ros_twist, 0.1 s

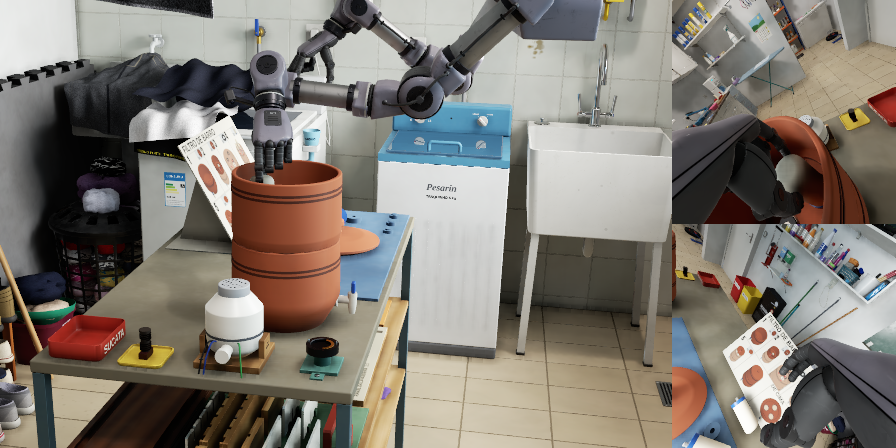R 531 -350 385, 0 0 -100, 94 34 -1, 67, tips 15 6 124, 24 87 126, 5 87 125, -11 40 66, -27 38 59. L 577 296 292, 0 0 -100, 16 -99 0, 30, tips 15 -15 124, 23 -76 126, 5 -44 74, -11 -40 66, -27 -38 60. Base. Camera 344 2094 754, 5 -96 -29, -100 -5 2

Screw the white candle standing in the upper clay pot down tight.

right_twist: {linear: {x: 0.000, y: 0.000, z: 0.000}, angular: {x: 0.00, y: 0.00, z: 0.00}}
right_gripper: {position: 0.066}
right_thumb: {thumb_x: 0.000, thumb_y: 0.000, thumb_z: 0.000}
right_index: {index_x: 0.000, index_y: 0.000, index_z: 0.000}
right_middle: {middle_x: 0.000, middle_y: 0.000, middle_z: 0.000}
right_ring: {ring_x: 0.000, ring_y: 0.000, ring_z: 0.000}
right_little: {little_x: 0.000, little_y: 0.000, little_z: 0.000}
left_twist: {linear: {x: 0.003, y: 0.005, z: -0.007}, angular: {x: 0.00, y: -0.03, z: -0.13}}
left_gripper: {position: 0.031}
left_thumb: {thumb_x: 0.000, thumb_y: 0.000, thumb_z: 0.000}
left_index: {index_x: 0.008, index_y: -0.023, index_z: 0.000}
left_middle: {middle_x: 0.000, middle_y: 0.000, middle_z: 0.000}
left_ring: {ring_x: 0.000, ring_y: 0.000, ring_z: 0.000}
left_little: {little_x: 0.000, little_y: 0.000, little_z: 0.000}
cmd_vel: {linear: {x: 0.000, y: 0.000}, angular: {z: 0.00}}
